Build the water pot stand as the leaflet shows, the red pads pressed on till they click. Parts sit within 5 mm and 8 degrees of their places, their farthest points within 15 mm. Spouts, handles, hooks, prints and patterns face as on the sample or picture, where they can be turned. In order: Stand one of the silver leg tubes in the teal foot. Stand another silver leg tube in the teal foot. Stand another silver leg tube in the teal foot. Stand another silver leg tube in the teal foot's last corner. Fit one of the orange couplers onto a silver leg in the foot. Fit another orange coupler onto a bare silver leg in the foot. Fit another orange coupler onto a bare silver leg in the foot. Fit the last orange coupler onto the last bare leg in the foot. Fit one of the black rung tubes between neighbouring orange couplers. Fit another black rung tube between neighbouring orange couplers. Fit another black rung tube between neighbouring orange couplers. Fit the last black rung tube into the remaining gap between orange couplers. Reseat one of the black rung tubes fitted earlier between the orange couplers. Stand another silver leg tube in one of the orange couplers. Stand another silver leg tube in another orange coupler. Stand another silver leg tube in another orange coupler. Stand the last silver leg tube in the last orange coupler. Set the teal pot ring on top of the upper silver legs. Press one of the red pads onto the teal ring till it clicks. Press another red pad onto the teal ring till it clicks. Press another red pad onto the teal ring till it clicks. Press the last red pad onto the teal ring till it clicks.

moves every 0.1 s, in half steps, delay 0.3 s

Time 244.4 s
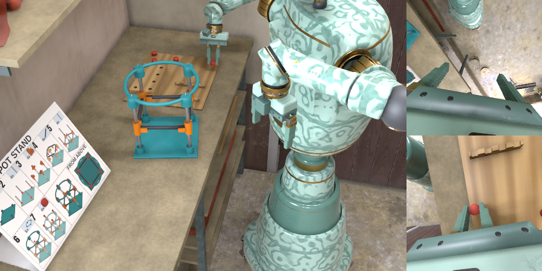C541 R500796699494594467402500518023e568713710 L536716496500600500557499418110e594663452

R462418425497506499500e472488507
R463418422e465492506
R462420425500504500500e456492507
R462420425500506500500e448492506
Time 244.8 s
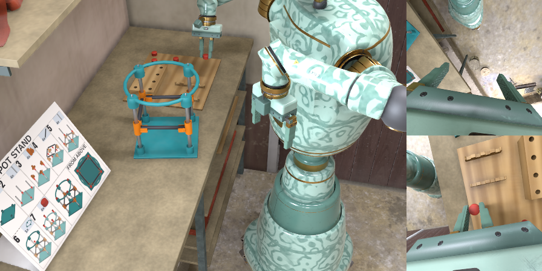C541 R493779685493594467402500522023e567709711 L536716496500600500557499418110e594663452

R462420425500506500500e441490506
R462420425498504501500e432492502
R461420423498504501500
R459426420500506500500
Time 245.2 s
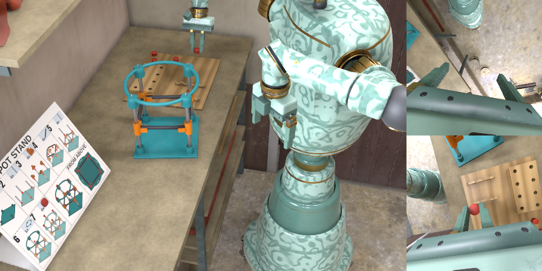C541 R484762669491594468403500526023e558707713 L536716496500600500557499418110e594663452

R456434415500506500500
R454444411498504501500
R452452408497504499500
R449462402498506501500
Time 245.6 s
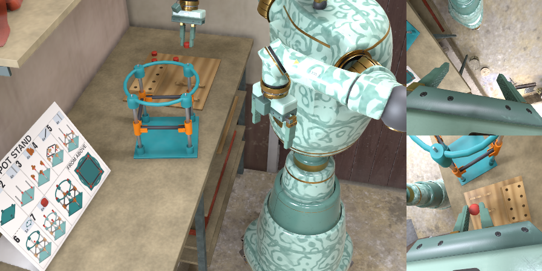C541 R476746653490594469405499530023e542704713 L536716496500600500557499418110e594663452

R448472401500506500500
R448484401500506500500
R447494399498506501500e409466434
R447502399e415470429
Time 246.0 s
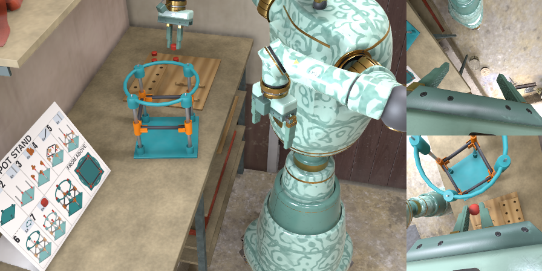C541 R465737633489594469406500533023e520697707 L536716496500600499557499418110e594663452

R445506400499506503500e421472423
R444510398499506503500
R444510398498506501500
R447510403498506501500
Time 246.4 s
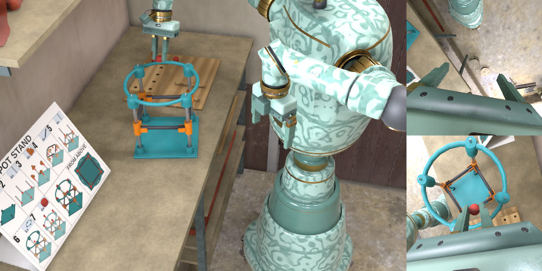C541 R454736612488594469407500536023e500690693 L536716496500600499557499418110e594663452

R452508412
R465506435499504503500
R478504462
R486502483
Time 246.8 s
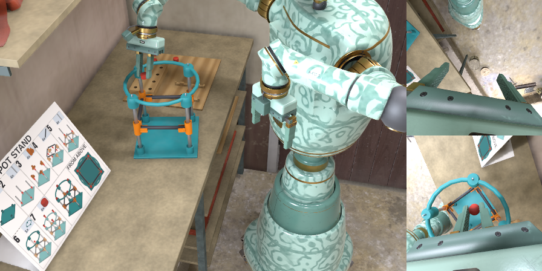C541 R443738591487594469409501540023e485686675 L536716496500600500557499418110e594663452

hold
R497500499
hold
hold
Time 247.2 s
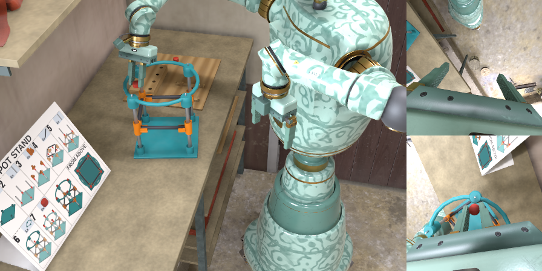C541 R439739583486594469409500542023e480686665 L536716496500600500557499418110e594663452

hold
R495502491
R486506480
R483512475
R484514477498500501500
R492514486
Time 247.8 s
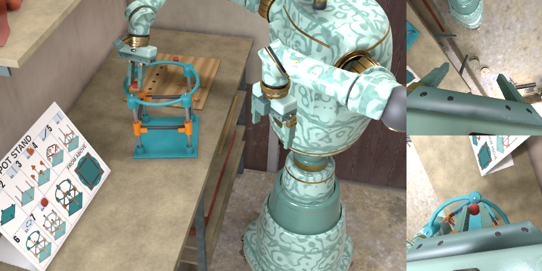C541 R438739582486594469409500542023e480686664 L536716496500600500557500418110e594663452

R497512495
R502514499
R502516499
R502518499
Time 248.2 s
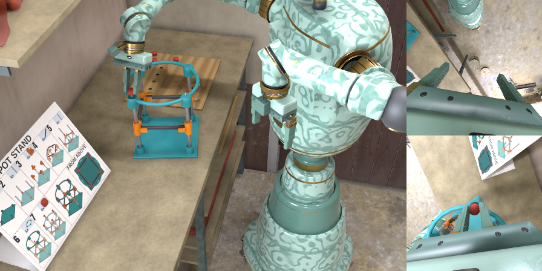C541 R435742578486594469409500542023e478688659 L536716496500600500557500418110e594663452

R502520499
R502524499
R500530500501500497500
hold
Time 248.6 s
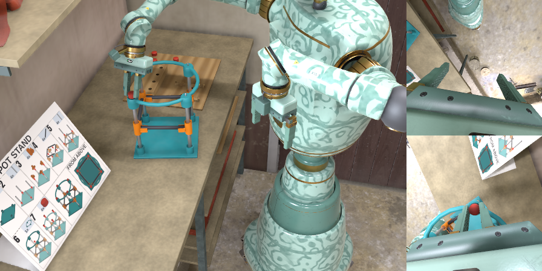C541 R435745578485594469409500542023e478689659 L536716496500600500557500418110e594663452

hold
R499514503
R500502504
R502500503
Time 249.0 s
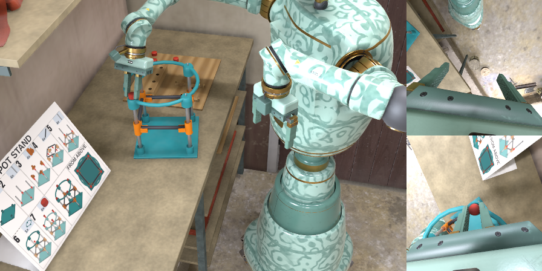C541 R435746577485593467409500542023e478690659 L537716496500600500557500418110e594663452

R501500502503500501519
hold
R503500501500500500500
hold
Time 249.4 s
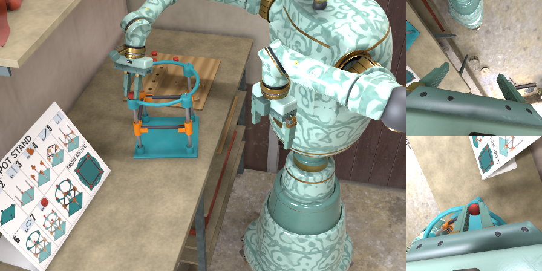C541 R435746578486594468409501542023e478690659 L536716496500600500557500418110e594663452

R500496500
R500482500
R501466502
R507448512502498499500
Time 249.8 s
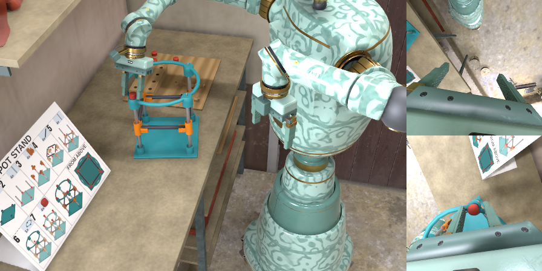C541 R435746578486594468409500542042e478690659 L536716496500600500557500418110e594663452

R515442526502494499500
R531452554503492501500
R547472582503492501500
R553484597503490498500
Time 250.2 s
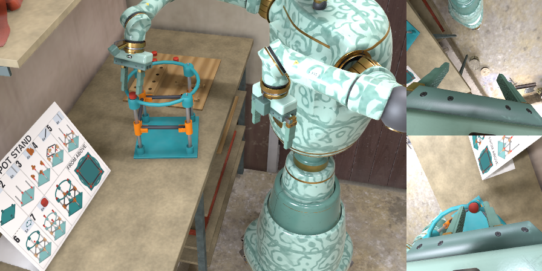C541 R436740578486594469409500541042e478687660 L536716496500600500557500418110e594663452

R553492601503490498500
R550500603503490498500
R546508605506490499500
R541516603505490497500
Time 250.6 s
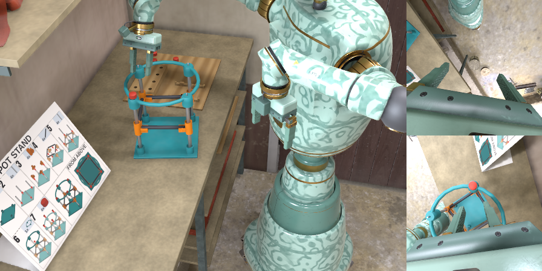C541 R444732593487594469407499536042e485684674 L536716496500600500557500418110e594663452

R535524602503490498500
R529532603503490498500
R522540603505490497500
R515548599506490499500
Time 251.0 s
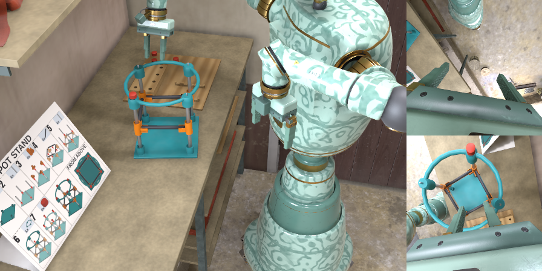C541 R453733614490595471404499529042e498688691 L536716496500600500557500418110e594663452

R510556598504490500500
R507560597504490500500
R503560595504490500500
R502562593503490498500
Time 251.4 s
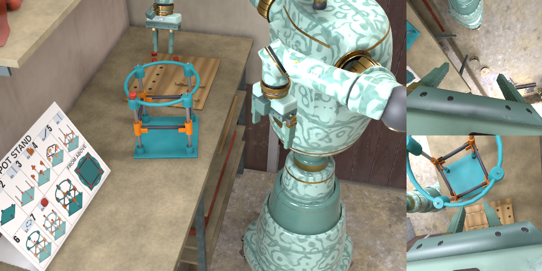C541 R458741635493596473403499522042e512695702 L536716496500600500557500418110e594663452

R502562593503490498500
R502562593504492500500
R502560593505492501500e530512508
R502560593504490500500e524514505
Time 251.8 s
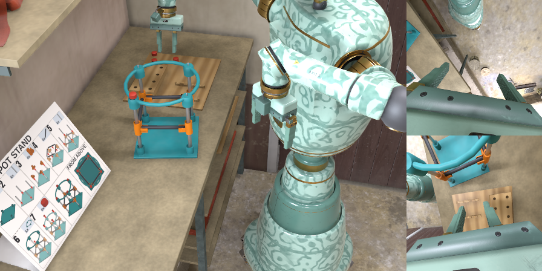C541 R459753655495597474401499515042e523699708 L536716496500600500557500418110e594663452

R501560591504490500500
R501562591504490500500
R503562590504490500500
R503560590504492500500
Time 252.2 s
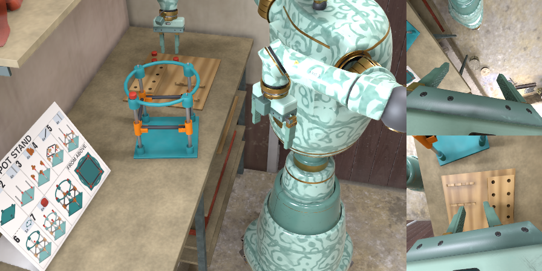C541 R460766674498597477400499508042e529701710 L536716496500600500557500418110e594663452

R502560593504492500500
R502560593503490501500
R501560591503490501500
R501558587505492501500
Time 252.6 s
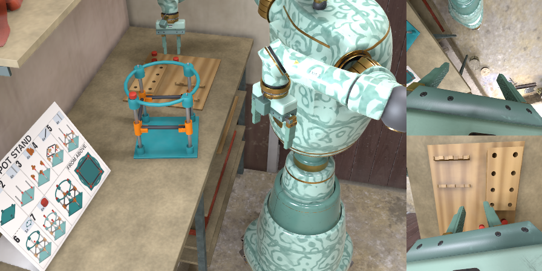C541 R461779693500598479400500501042e529701710 L536716496500600500557500418110e594663452

R501552578505492501500
R499542556
R500528532503496501500
R499516514
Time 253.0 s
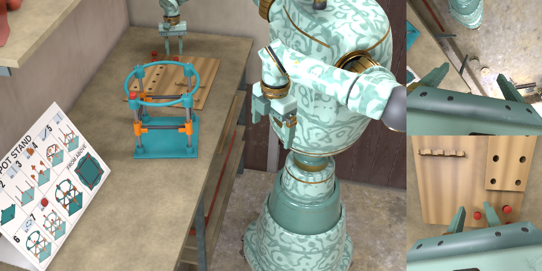C541 R461792712501598481400500494042e521701707 L536716496500600500557500418110e594663452

R501508506
hold
hold
hold
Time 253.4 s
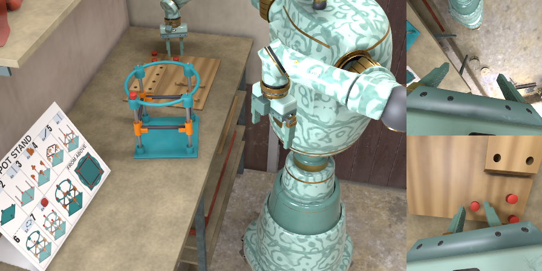C541 R461798721502598483400500491042e514703703 L536716496500600500557500418110e594663452

hold
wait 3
R500512500
R501524502
R501530502
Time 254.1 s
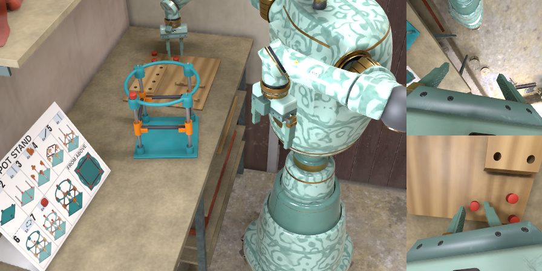C541 R461799721502599483400500491042e514703703 L536716496500600500557500418110e594663452

R501528502
R501518502
hold
R500500500
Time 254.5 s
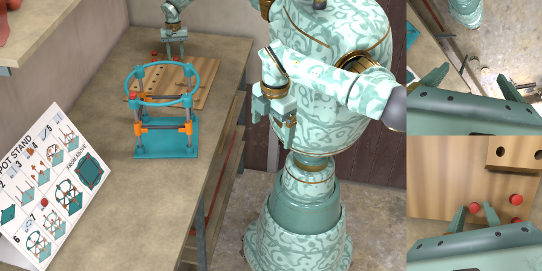C541 R461804721502599483400500491042e511705701 L536716496500600500557500418110e594663452

R500500500500498500460
R500500500500498500460
R499500498500500500472
hold
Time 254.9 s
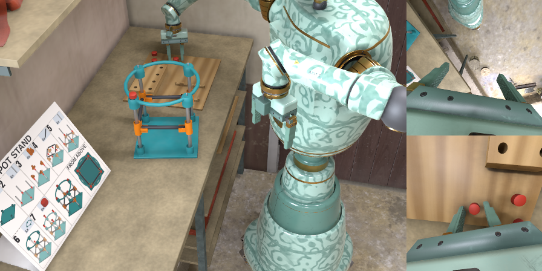C541 R461805721502599483400500491041e509707700 L536716496500600500557500418110e594663452

R502496499
R501482497500504500500
R498464492500508500500
R494444469500518500500
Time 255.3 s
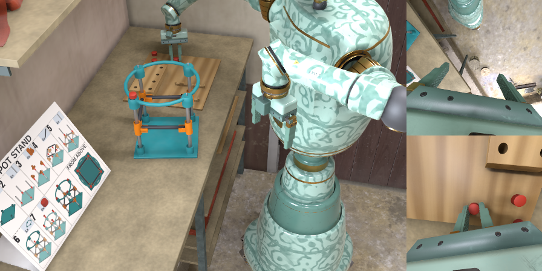C541 R461805721502599483400500490023e509707700 L536716496500600500557500418110e594663452

R490432441499528498500
R484430419500534500500
R482434411500534500500e540486518 Le498500501
R479436406500534500500
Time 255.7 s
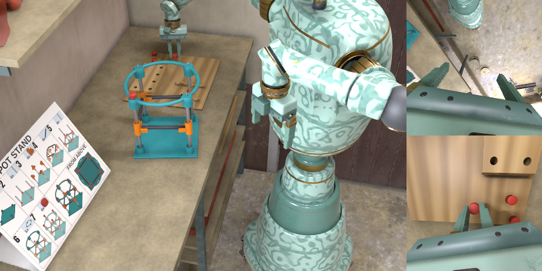C541 R460797717500599483400500500023e515703704 L536716496500600500557499418110e594663452

R479438403499536498500
R479436403497536499500
R482436404499536498500
R481436402500536500500
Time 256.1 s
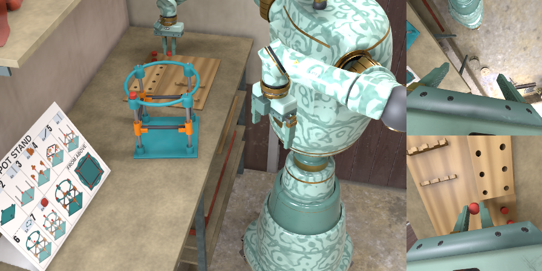C541 R456783698496599484403500524023e525700708 L536716496500600500557499418110e594663452

R479438403500536500500
R479438403499536498500
R479438403499536498500
R480438405500536500500
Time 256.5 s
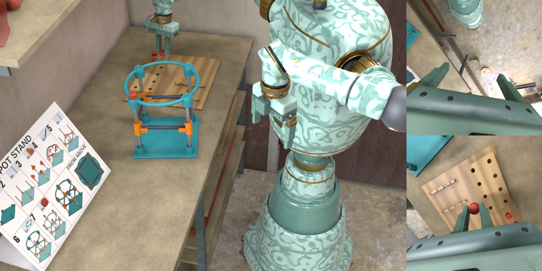C541 R452770678491599486412499548023e524699708 L536716496500600500557499418110e594663452

R480438405498536501500
R480438405497536499500
R480438405499536498500
R481440407500536500500e436478452 Le498500501
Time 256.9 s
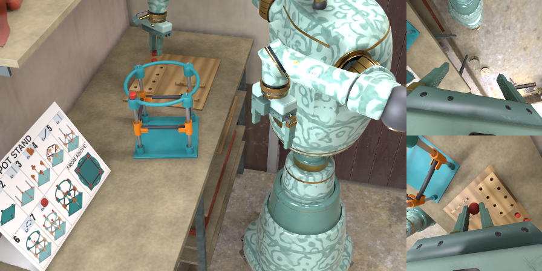C541 R447757658488599488428500569023e516698705 L536716496500600500557499418110e594663452

R480438405500536500500e434472445
R481440410500534500500e440472442
R484452419500530500500e445474444
R489478444500520500500e466486460
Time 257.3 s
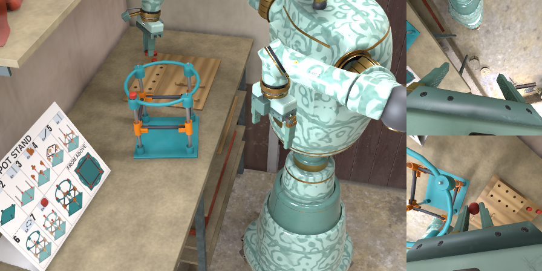C541 R443744639485598491448500586023e504695697 L536716496500600499557499418110e594663452

R495506471
R499514489500502500500
R501508497
hold
